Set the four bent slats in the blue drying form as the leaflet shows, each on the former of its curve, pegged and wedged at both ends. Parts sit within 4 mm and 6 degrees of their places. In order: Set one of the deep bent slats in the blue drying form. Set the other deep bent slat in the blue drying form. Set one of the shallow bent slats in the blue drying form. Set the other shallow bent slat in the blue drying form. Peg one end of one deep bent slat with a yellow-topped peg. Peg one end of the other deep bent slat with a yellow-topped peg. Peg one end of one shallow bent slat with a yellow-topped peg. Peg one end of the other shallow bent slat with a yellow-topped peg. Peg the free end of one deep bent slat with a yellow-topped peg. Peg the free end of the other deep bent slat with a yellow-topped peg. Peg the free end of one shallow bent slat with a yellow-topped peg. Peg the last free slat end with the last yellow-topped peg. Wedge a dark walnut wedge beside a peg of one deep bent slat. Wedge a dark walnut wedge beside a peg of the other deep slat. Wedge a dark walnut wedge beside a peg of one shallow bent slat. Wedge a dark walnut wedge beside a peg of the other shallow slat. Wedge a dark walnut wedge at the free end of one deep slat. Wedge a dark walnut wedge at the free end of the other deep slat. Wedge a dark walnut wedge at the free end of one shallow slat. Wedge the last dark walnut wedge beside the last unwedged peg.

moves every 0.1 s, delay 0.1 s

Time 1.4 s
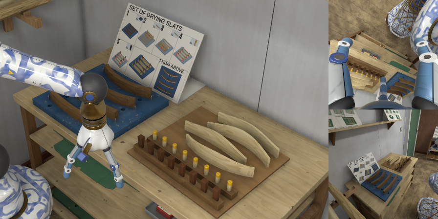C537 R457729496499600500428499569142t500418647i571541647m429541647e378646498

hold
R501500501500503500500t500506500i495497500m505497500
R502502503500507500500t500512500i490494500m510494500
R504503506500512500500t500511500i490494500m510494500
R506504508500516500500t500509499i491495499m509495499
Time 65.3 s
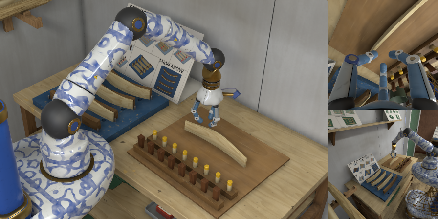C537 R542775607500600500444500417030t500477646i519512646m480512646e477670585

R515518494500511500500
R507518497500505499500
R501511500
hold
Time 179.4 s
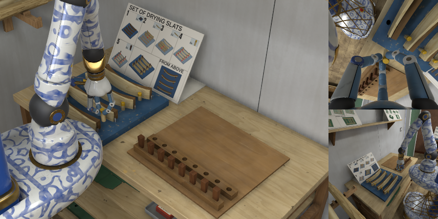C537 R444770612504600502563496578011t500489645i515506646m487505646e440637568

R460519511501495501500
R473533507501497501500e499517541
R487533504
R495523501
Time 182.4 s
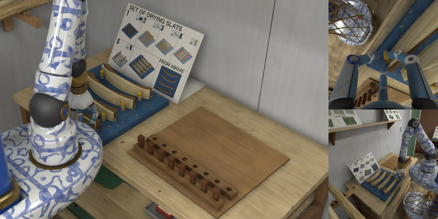C537 R429787618503600504558495581025t500479646i518510647m482511647e434647592

R504471499
R516471497500501500500t500495500i504502500m496502500
R534481494501503499500
R548491491501504499500
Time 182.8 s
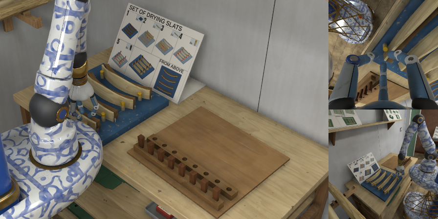C537 R432777617503600504559495581027t500478647i518511647m482511647e438641580

R553497488501505498500i502501500
R553499485501505498500
R551500481502505498500
R549500477502505498500
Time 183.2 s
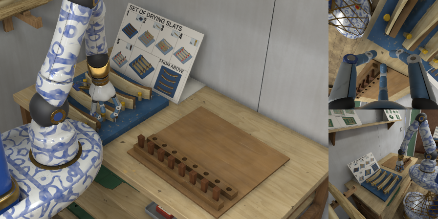C537 R453775612505600506564493577034t500475647i522512647m478513647e446640571

R547500472502505497500
R543502470502505497500
R540507470501505498500
R531512476501504498500
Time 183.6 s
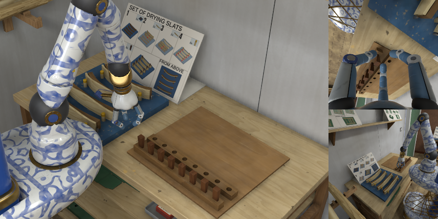C537 R470775602508599508568489572035t500475647i522512647m478513647e452640562

R517515487
R505512496
R501506499
hold
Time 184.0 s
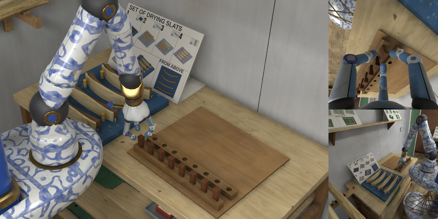C537 R481781594509599509571487569035t500475647i522512647m478513647e457643563

hold
hold
hold
R499505500500501501500
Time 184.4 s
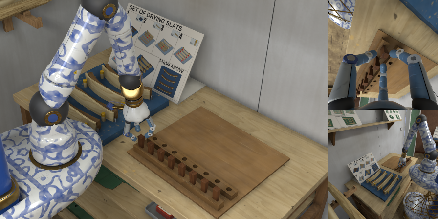C537 R481781594510599509571487569035t500475647i522512647m478513647e457643564

R499510500
R499512501500501501500
R499511500
R499507500
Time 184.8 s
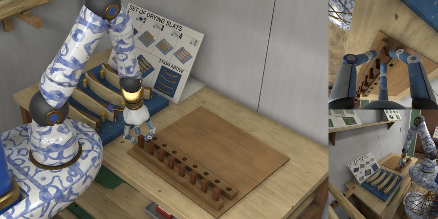C537 R480785594509599509572488568035t500475647i522512647m478513647e459645567

hold
hold
Rt500503500i497498500m503498500
Rt500508500i492496500m507496500
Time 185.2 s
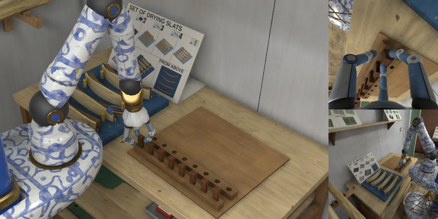C537 R480786594509599509572488568035t500475647i522512647m478513647e460646570

Ri494497500m506497500
Rt500504499i494497498m506497498
Rt500506497i491495495m509495495
Rt500507497i489494494m511494494
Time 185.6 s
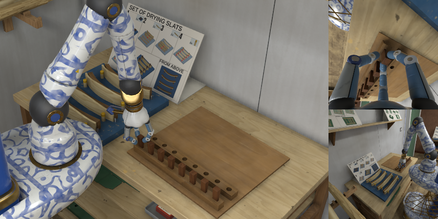C537 R480786594509599509572488568022t500482646i517509647m483510647e460646570

hold
hold
Rt500500499
hold
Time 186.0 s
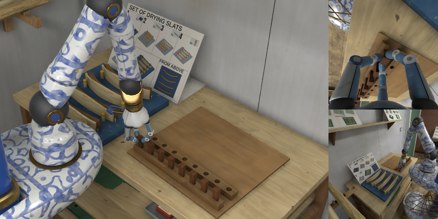C537 R480786594509599509572487568014t500488643i516506645m484506645e460646570

R500498500
R500491499
R501481499e497490473
R501466500e489484458
R500455503500501500500e477481456
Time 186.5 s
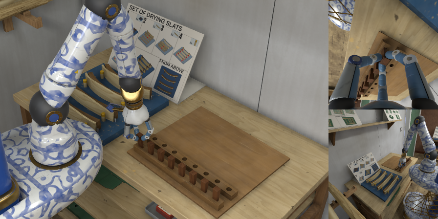C537 R480782594509599509572488568014t500488643i516505645m484506645e459644565

R493458516500502500500e473484476
R486469532501502500500e479491498
R481484546501503500500e491498515
R479495551501504500500
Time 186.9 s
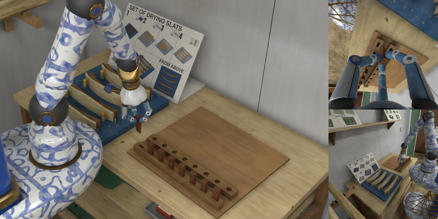C537 R478767598510599509574487567014t500488643i516505645m484506645e449638554

R478499553501504500500
R479500553501504500500
R479500553501505500500
R479500553501505500500
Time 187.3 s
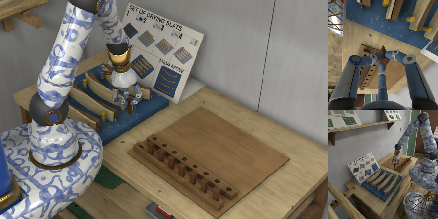C537 R469765622511599509577486562014t500488643i516505645m484506645e450640567

R478500553501504500500e503515533
R478500552501504499500e502516534
R479499552501504499500
R479499552501504499500
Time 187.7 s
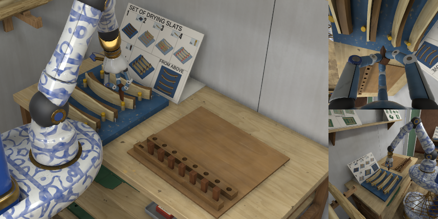C537 R461765645513599508581485556014t500488643i516505645m484506645e451647581

R479500552502505500500
R480500552502505500500
R480499552501504499500
R480500552501504499500e490529534
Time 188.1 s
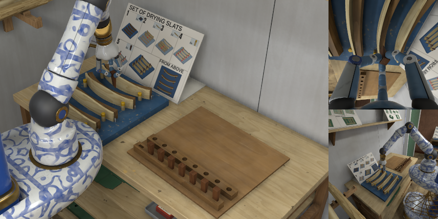C537 R452765668514599508585484551014t500488643i516505645m484506645e449656597

R479500552501504499500e488532534
R480500552502504499500e485535534
R481501551502504499500
R483504547501504500500
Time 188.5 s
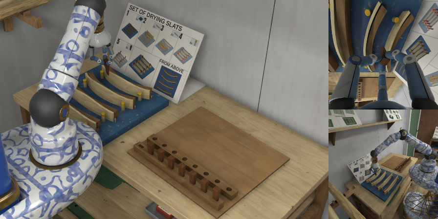C537 R444765690516598507587482545014t500488643i516505645m484506645e443670612

R489509533501503500500
R495512518
R499508507
hold
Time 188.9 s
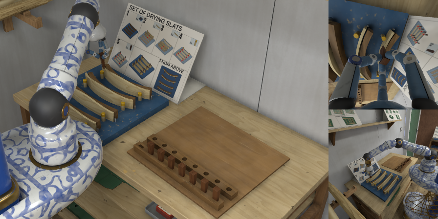C537 R439768704517598507589482541014t500488643i516505645m484506645e436684622

hold
hold
hold
R501504498502501498500
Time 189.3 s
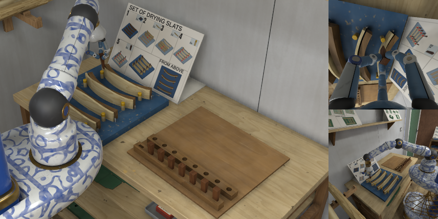C537 R438769705517598508589481541014t500488643i516505645m484506645e436685622

R501510497504501496500
R502515498
R503517502
R501513506
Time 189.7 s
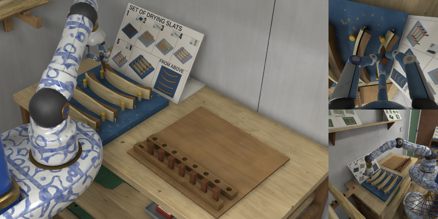C537 R439773704520597511589477540014t500488643i516505645m484506645e436683622

R498507509
R496502510
R496501510
R497500506
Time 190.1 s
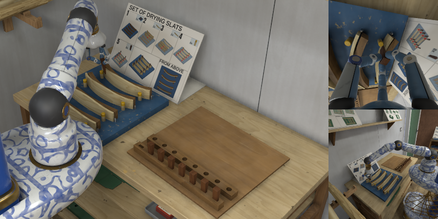C537 R439777707520597511589477540014t500488643i516505645m484506645e434689624

hold
hold
hold
R500502500
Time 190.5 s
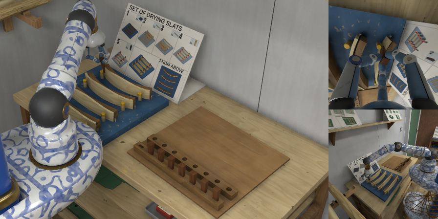C537 R438777709520597511589477540014t500488643i516505645m484506645e433691625

R500503500
Rt500497502i494500498m506500498
Rt500491503i501504500m499504500
Rt500488503i506507501m494507501
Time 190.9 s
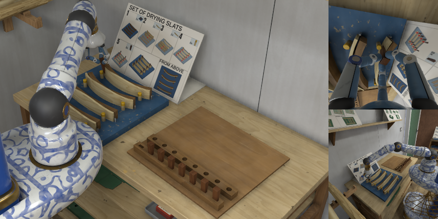C537 R438777710520597511589477540015t500487643i516505645m484506645e433692625

Rt500490502i506507501m494507501
Ri506506501m494505501
R500498500i503502501m497502501
R500492499i501500500m499500500
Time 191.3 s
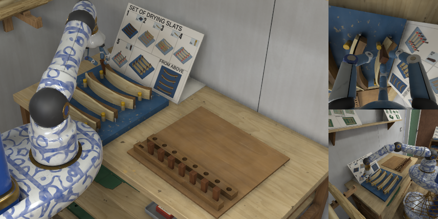C537 R438777710520597511589477540034t500475646i522512646m478513646e433692625

R500485497
R504481486500499500500i499500500
R509481474500498501500
R516487461499497501500
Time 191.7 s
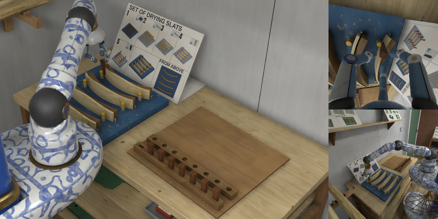C537 R438772707521597511588477541036t500475646i523513646m477513646e434686623

R520494453499496501500e525459470
R522498448498496501500
R522499447498496501500
R522500448498496501500
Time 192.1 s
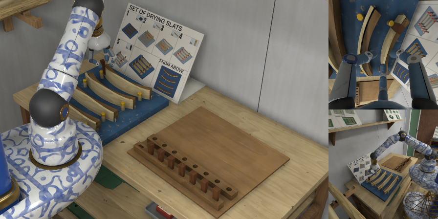C537 R446769688519598512586478545035t500475646i522513647m477513646e443668611

R522500448498496501500
R523500448499496501500
R523500448498496501500
R523500448498496501500e513481467
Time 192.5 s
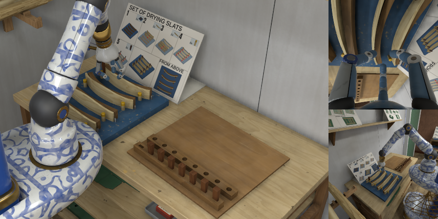C537 R455769666517598512584480550035t500475646i522513647m477513646e448656597

R523500448498496501500
R524500448498496501500
R523500449498496501500
R523500449499496501500
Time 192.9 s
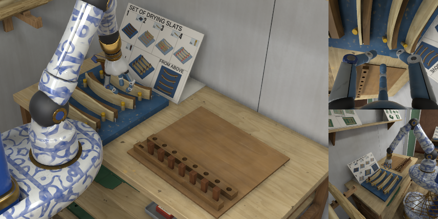C537 R464769644514598511581482556035t500475646i522513647m477513646e452647582

R523500448499496501500
R523500448498496501500
R523500449498496500500
R524500449498496500500
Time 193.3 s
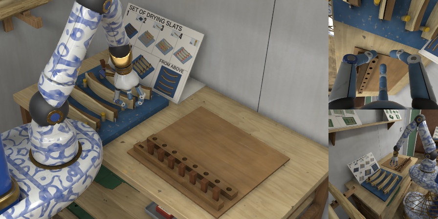C537 R472769624512599511578484560035t500475646i522513647m477513646e453642568

R524500448498496501500
R523500448498496501500e504497465
R523502449499496500500
R520514456499496500500
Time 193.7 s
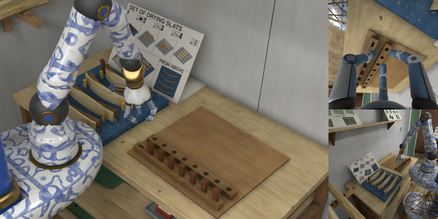C537 R483769600510599510574486566035t500475646i522513647m477513646e454640554

R515526466
R509528481499499501500
R503521493
R500511499
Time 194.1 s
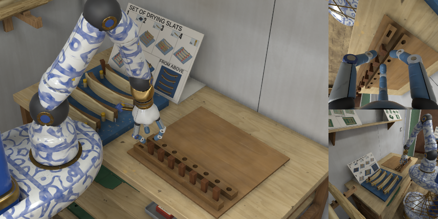C537 R489777586509599510572487568035t500475646i522513647m477513646e461643549

R500504500499500499500
R500500500
hold
hold
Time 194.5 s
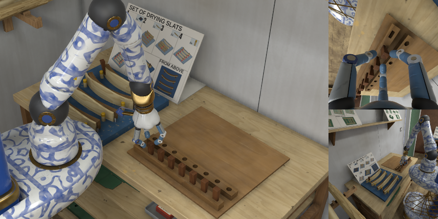C537 R489781585509599509571487569035t500475646i522513647m477513646e463645553

hold
R500506500
R500512500
R501514501
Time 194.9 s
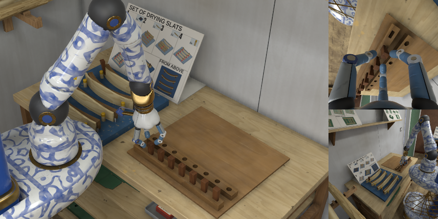C537 R489781585509599509572487569035t500475646i522513647m477513646e463645554

R500513500500500499500
R500508500
hold
hold
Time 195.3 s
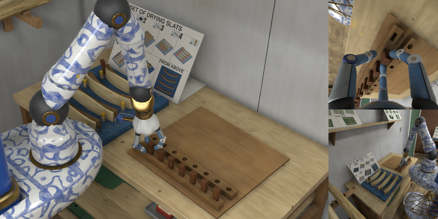C537 R489787585510599509571487569035t500475646i522513647m477513646e465647561

Rt500502500i498498500m502499500
Rt500508500i493495500m507497500
Rt500511500i490494500m510495500
Rt500503500i498499499m503499500
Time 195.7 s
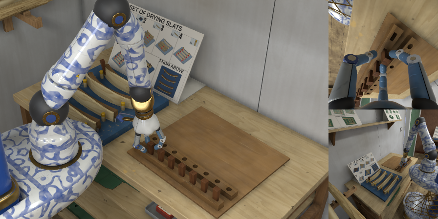C537 R489787585510599509571487569031t500477646i520511647m479512646e465647561

Rt500503498i494497497m505497498
Rt500504497i491495495m508495495
Rt500507497i489494495m510494495
hold
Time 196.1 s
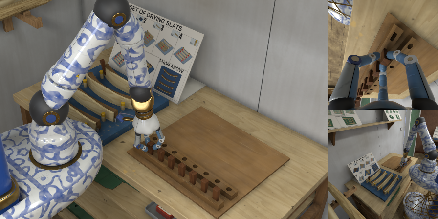C537 R489787585510599509571487569019t500484645i516508646m483508646e465647561

hold
hold
R500499500
R500492500
R500482500
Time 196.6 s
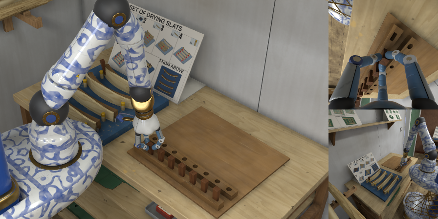C537 R489787585510599509571487569015t500488644i515505645m484506645e465647561

R500468499
R499457501i490498496
R492457511500501500500
R484465524501502500500m510498496
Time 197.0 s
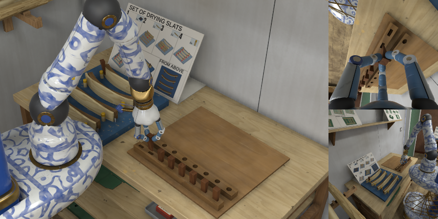C537 R489775585510599509572487569014t500488644i515505645m484506645e458641549

R477481536501503500500e482493509
R472493542501503501500
R470499546501504501500
R469500546501504500500
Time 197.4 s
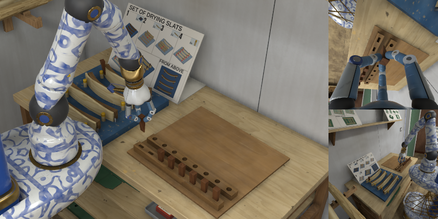C537 R480765598511599509574486566014t500488644i515505645m484506645e449638551

R468501546501504500500
R469500545501504500500
R470500545501504500500
R470500545501504500500e502509529
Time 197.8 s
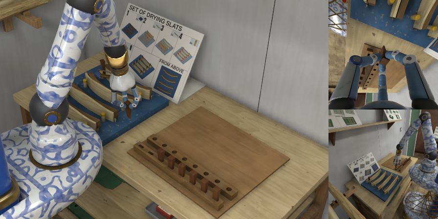C537 R469765615512599508577485561014t500488644i515505645m484506645e448639564

R469500545501505500500e502510529
R470499545501505500500
R470499544501504500500
R470500544502504500500
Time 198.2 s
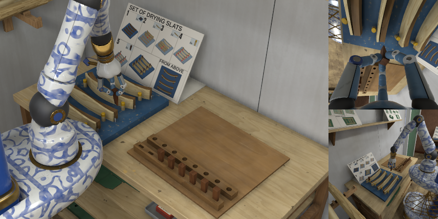C537 R456765637514599508582484555014t500488644i515505645m484506645e448644577

R470500544502504500500
R470499545501504500500
R470499545501504500500i489499496e493520533
R470500545501504499500e491521532
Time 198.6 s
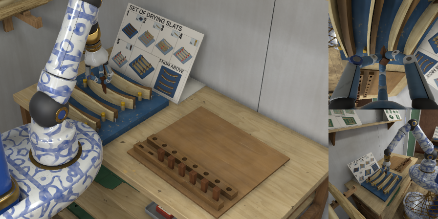C537 R445765654515599508584483551014t500488644i515505645m484506645e445650591

R471500544501504499500e488523532
R471500544501504500500
R472501543502504500500
R474504539502504500500t500501500
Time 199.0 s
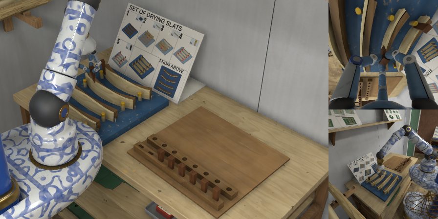C537 R431765676516598507588482545014t500488644i515506646m484506645e441660605

R482508527
R491511514501501500500
R497508505m510499496
hold
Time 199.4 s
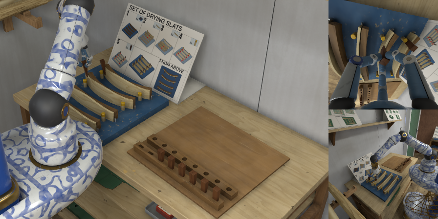C537 R423768688517598508589481541014t500488644i515506646m484506645e435669614

Ri490498495
hold
hold
R502505499500500499500
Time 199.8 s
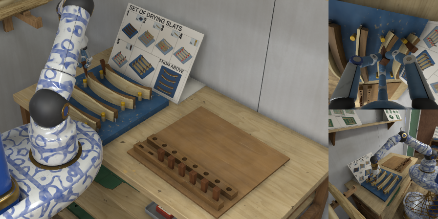C537 R423769688517598508589481541014t500488644i515506645m484507645e434670615

R503511498499500498500
R503516500
R503517502
R501512506
